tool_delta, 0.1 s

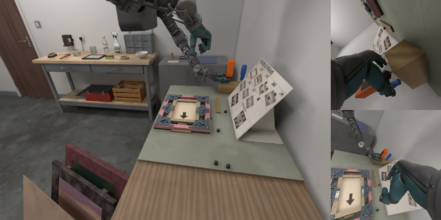R 137 196 775, 0 100 0, 73 0 68, 16, tips 17 25 107, 17 69 108, 7 43 74, -10 40 66. L 399 435 1106, 98 0 -21, 21 -1 98, 80, tips 15 1 125, 23 -94 126, 6 -94 125, -10 -40 66. Base. Camera 1392, -2 52 86, 100 5 0

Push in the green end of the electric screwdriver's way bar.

R500500500500500500501t500500500i500500500m500500500r500500500 L500498500500500500501t500501500i500500500m500500500r500500499 B500500500
